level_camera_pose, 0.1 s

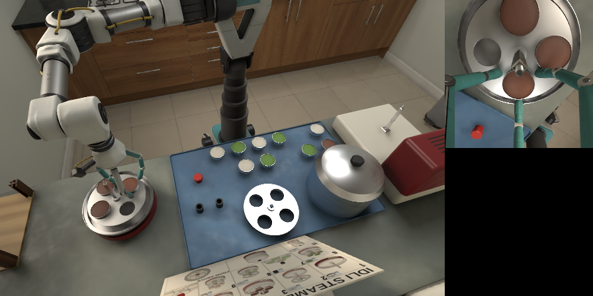R -294 646 363, 0 100 0, -35 0 94, 63, tips 0 -38 199, 32 19 199, -33 19 199. Base. Camera 734, -1 79 62, 100 1 0
R426661341500600500465500594063t500500500i500500500m500500500 B500500500

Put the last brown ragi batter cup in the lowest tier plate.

R426660341500600500465500594063
